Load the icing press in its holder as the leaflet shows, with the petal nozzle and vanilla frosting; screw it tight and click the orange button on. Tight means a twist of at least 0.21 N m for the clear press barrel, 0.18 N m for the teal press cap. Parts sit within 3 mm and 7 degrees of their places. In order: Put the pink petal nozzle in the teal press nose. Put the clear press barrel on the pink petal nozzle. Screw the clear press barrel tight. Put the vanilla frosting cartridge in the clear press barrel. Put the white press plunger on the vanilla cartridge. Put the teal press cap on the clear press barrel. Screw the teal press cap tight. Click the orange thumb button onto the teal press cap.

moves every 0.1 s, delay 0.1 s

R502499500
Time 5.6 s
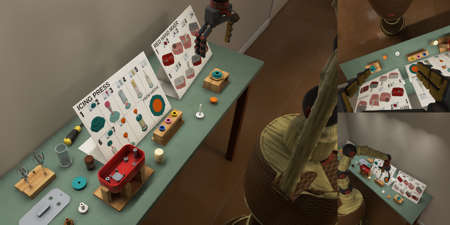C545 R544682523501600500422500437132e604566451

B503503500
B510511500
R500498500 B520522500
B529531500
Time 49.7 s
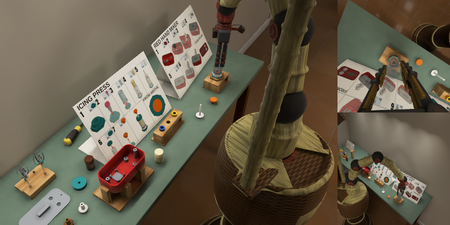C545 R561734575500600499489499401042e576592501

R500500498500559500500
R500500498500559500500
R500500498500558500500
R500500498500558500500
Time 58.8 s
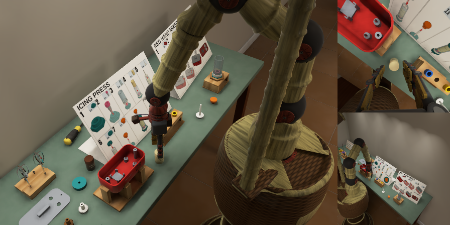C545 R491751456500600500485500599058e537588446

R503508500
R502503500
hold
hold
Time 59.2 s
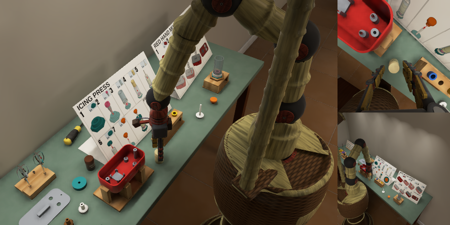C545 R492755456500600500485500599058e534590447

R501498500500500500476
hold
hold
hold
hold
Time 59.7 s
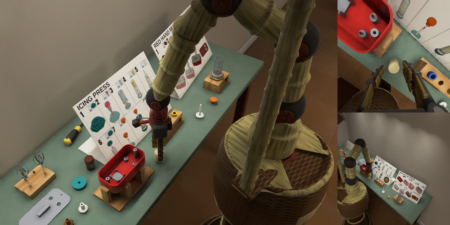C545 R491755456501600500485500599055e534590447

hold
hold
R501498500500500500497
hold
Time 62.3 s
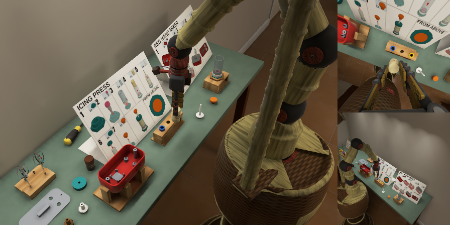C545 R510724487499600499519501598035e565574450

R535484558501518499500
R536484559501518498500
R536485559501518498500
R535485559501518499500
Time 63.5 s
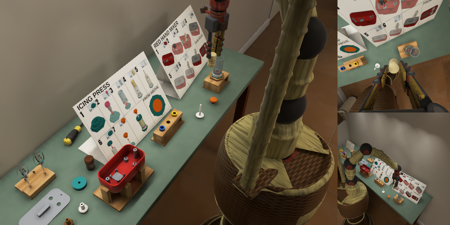C545 R551708557499600499578501562035e576575475

R531498550501510499500
R522505535501507499500
R513509520501505499500
R504507507
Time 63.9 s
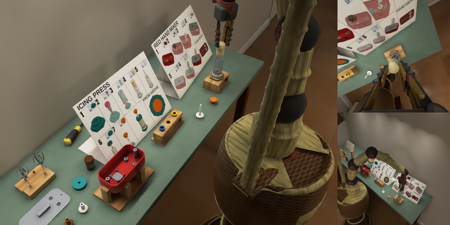C545 R561709574500600499585501552035e578580488

R501502501
hold
hold
hold
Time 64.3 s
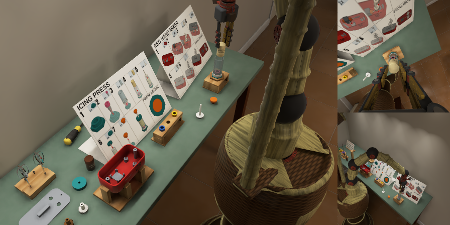C545 R562710575500600500586500551035e578582490

hold
hold
R499498497
R498498497
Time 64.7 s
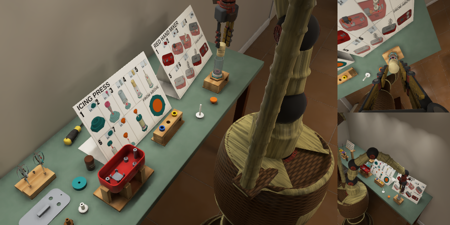C545 R562710576500600500586500551035e578582490

hold
hold
hold
R500502499
R500506498
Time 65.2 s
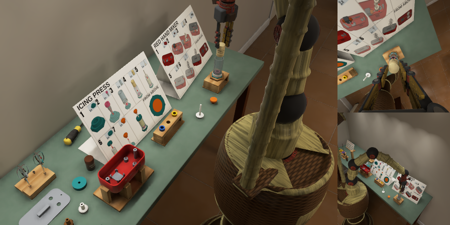C545 R562710575500600500586500551035e578582490

R500509498
R500508499
R500507499
R500507498
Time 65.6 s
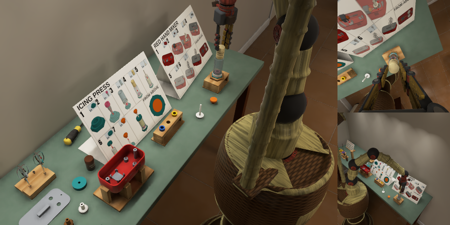C545 R562714575500600500586500551035e578583492

R500512498
R500516498
R500519498
R500518499
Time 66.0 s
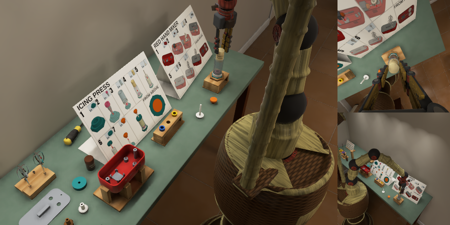C545 R562719575500600500586500551035e577585494

R500515499
R500510498
R500504498
hold
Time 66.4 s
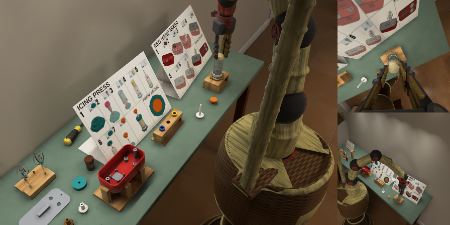C545 R562726575500600499586500551035e577588497

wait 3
R500498498500500500515
hold
hold
R500498499
hold
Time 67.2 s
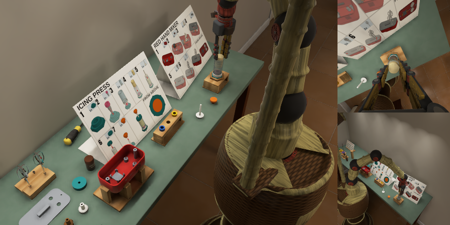C545 R562726575500600500586500551036e577588497

hold
Re497495507
Re497495507
hold
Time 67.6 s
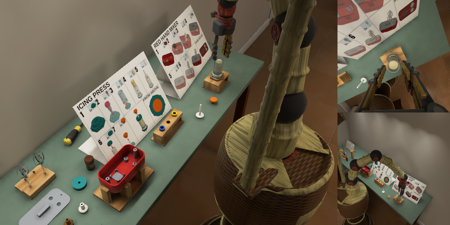C545 R562726575500600500586500551050e577588498

hold
hold
hold
hold
R498490494500499500480
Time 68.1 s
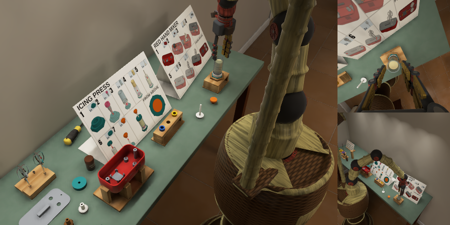C545 R562726575500600500586500551050e577587498

R495483487500498500500
R489482471501496500500
R483490454500493500500
R478499442500491500500
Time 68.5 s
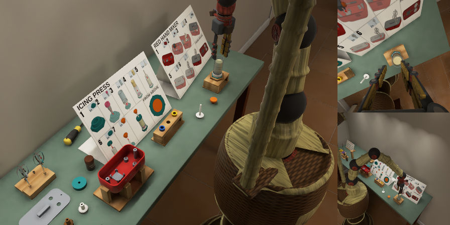C545 R559722568500600500584500554041e576583493

R476506439500490500500
R476512438499489500500
R477514439499488500500
R477518440499488501500
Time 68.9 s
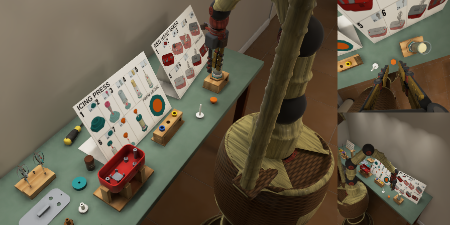C545 R549725545501600501575499566030e573578479

R478521441499489501500
R480527447499490501500
R484532455499492500500
R490533472499494500500
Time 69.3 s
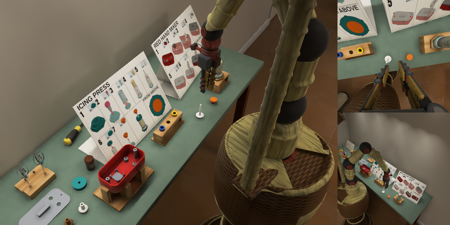C545 R540734523501600501565499576030e569577472

R496528487e484513518
R500516497e490509514
Re496504507
R502499499500500501500
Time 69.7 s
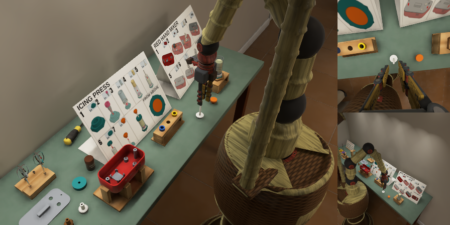C545 R538744518501600500562499579030e563581476

hold
hold
R500506500
R500514500
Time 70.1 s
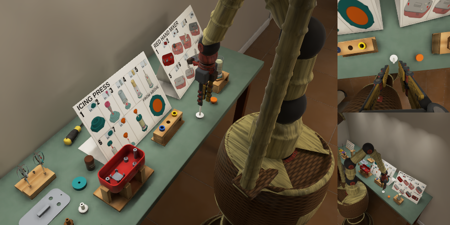C545 R538744517500600500562500579030e563581476

R500521499
R500521499
R501517499
R502512499
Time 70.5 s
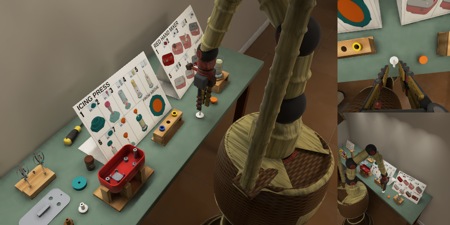C545 R538752517501600500562500579030e560586481

R501505500
hold
hold
R501499499500500500470
hold
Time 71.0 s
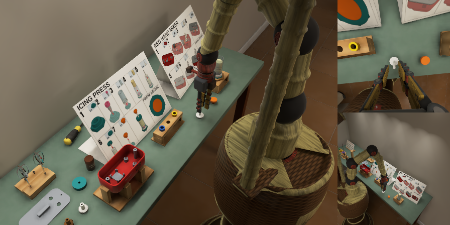C545 R538755517500600500562500579030e559588484

R501499500
hold
hold
hold
hold
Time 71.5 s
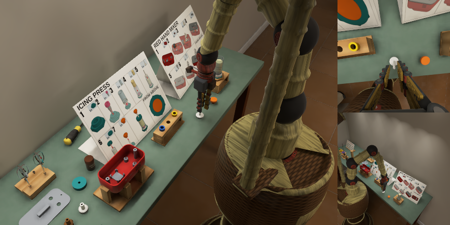C545 R538755517501600500562500579020e559588484

hold
hold
hold
hold
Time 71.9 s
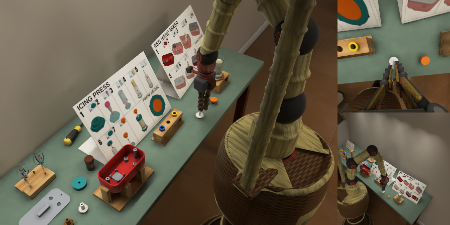C545 R538755517501600500562500579007e559588484

hold
hold
hold
R502498500
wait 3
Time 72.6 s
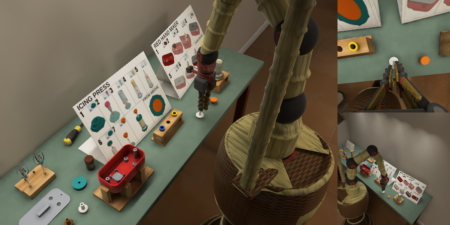C545 R538755517501600500562500579007e559588484

R501485500
R502469501500501500500
R504451507500504501500
R508442513500506500500
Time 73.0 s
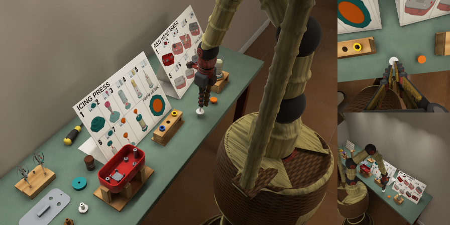C545 R538749518500600500562500578007e561585480

R512439526500508500500
R516444535499509499500
R519451545499510500500
R521457551500510499500
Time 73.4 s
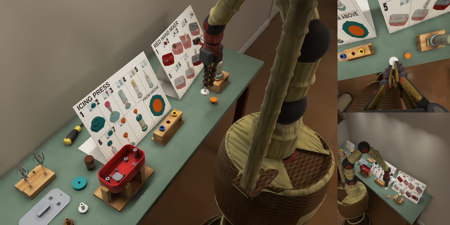C545 R543725528500600500571500571007e571575470

R524463555500510499500
R526468557501510499500
R527473559501509500500
R526478559501509500500
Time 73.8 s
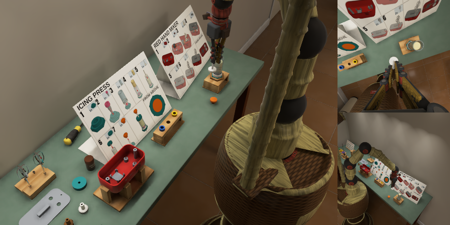C545 R552711550500600500580500561007e576573473

R524485555501507499500
R521494548501506499500
R514505532501504499500
R508512516
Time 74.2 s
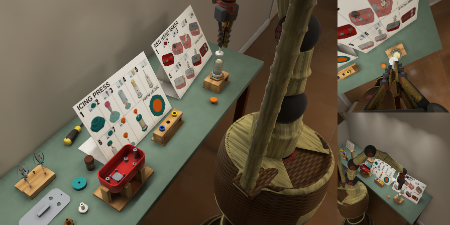C545 R562707571500600499585500553007e578577485

R503510503501501500500
hold
hold
hold
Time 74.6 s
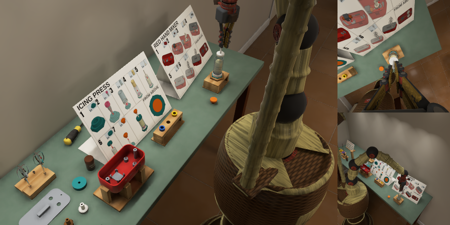C545 R563710574500600500586500552007e579579489

hold
hold
hold
R499498498
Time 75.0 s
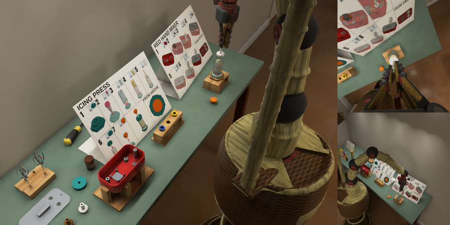C545 R563710574500600500586500552007e579580489

hold
R499498498
hold
hold
R500503498
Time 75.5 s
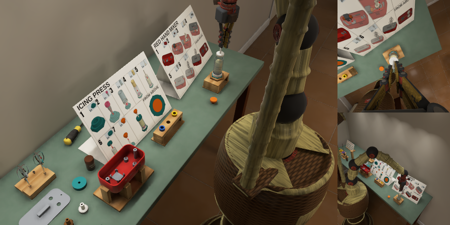C545 R563710574500600500586500552007e579580489

R500507498
R499509498
R499507499
R500506499
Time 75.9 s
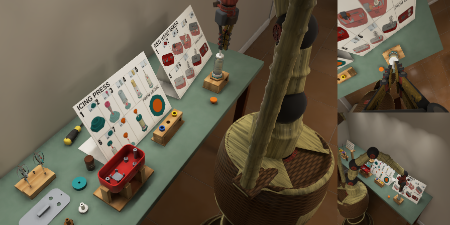C545 R562713574500600500586500552007e578581491

R500505499
R500506498
R500507498
R500507498
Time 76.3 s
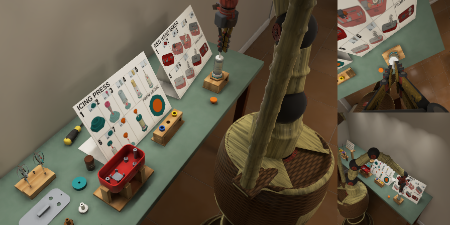C545 R562717574500600500586500552007e578582492

R500505499
hold
hold
hold
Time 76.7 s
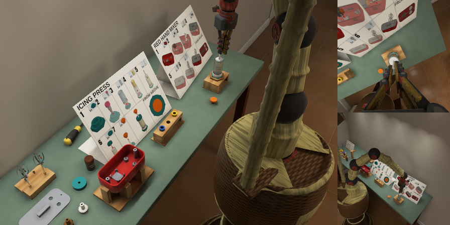C545 R562719574500600500586500552007e578583494

hold
hold
R500498498500500500515
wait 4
R500499499
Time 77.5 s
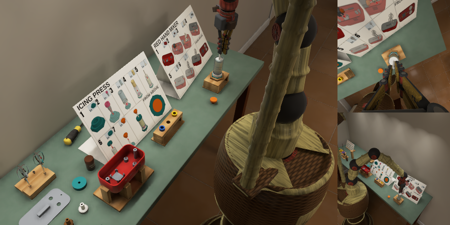C545 R562719574500600500586500552011e578583493

hold
hold
hold
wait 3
R500497498
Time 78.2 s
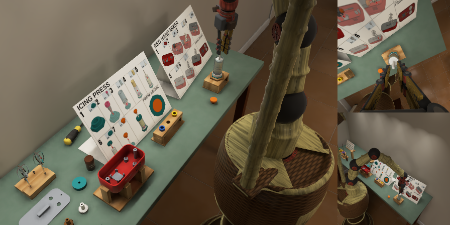C545 R562719574500600500586500552022e578583494

hold
hold
hold
R500485498
R499472497500500500540
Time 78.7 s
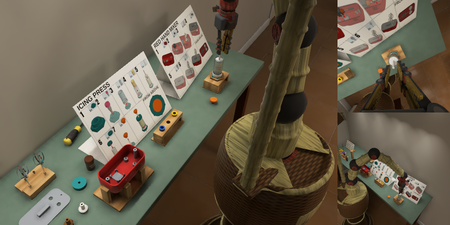C545 R562719574500600500586500552022e578583493

R493462492501498500540
R485464483500495500540
R472471471500492500540
R461479460499490500540
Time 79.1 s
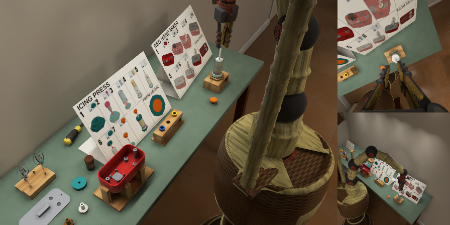C545 R560707571500600500584500554025e578577486

R454487453500489500540
R452492450500488500534
R452497449499487500500
R453499450499486500500
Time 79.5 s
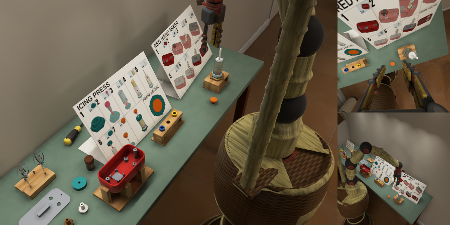C545 R543701554500600501575499566058e574572473

R453501451499486501500
R453502451499485501500
R453502450499484501500
R452502451499484501500
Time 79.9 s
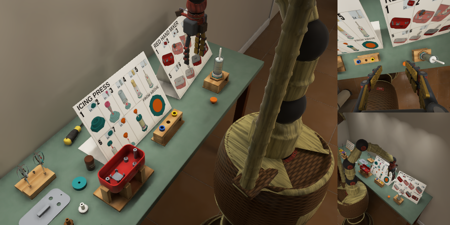C545 R524701535501600501561499579074e570570463

R452502451499484501500
R453503451499483501500
R453503451499483501500
R453503451499483501500
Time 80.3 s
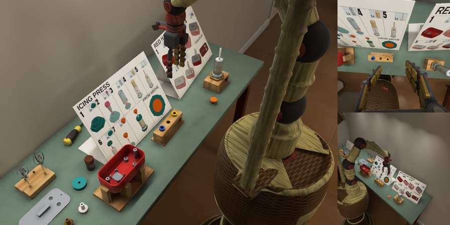C545 R504702516501600501542498591074e565570457

R453502451499483501500
R453502451499482501500
R453502451499482501500
R453502451498482501500
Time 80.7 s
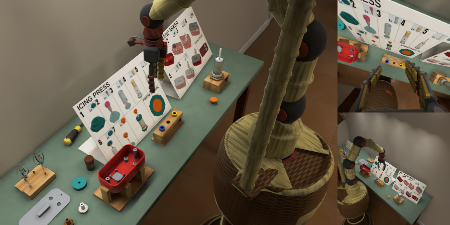C545 R485704497501600501520498598074e557571453

R453502451498482501500
R453503451499482501500
R453503451499483501500
R453504451499483502500
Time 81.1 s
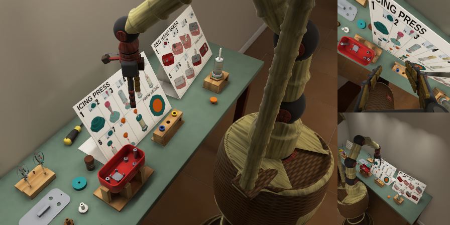C545 R468705480501600501498499600074e546575450

R453506452499483502500
R454509452499483501500
R455514452499484501500
R456519453499484501500
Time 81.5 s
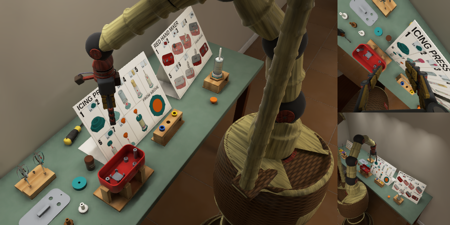C545 R447708459501600501472499596074e533580444

R457526456499485501500
R459532459499485501500
R465539463499486501500
R470545468499487502500
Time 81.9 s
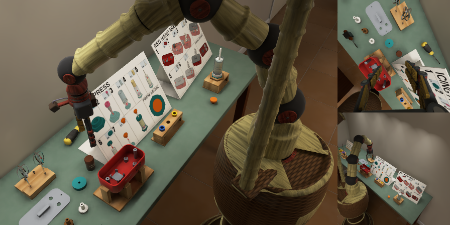C545 R429718441501600501452500588074e517591438

R476551474499488502500
R481556480500489501500
R487559486500490501500
R492559491500491501500
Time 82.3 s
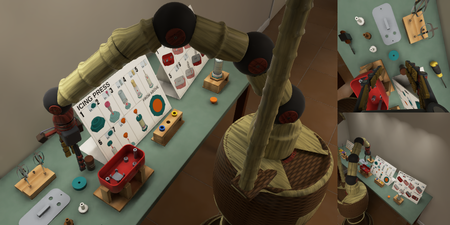C545 R418738430501600501438500579074e503606433

R497549496499493502500
R500535499499496502500
R501517500
hold
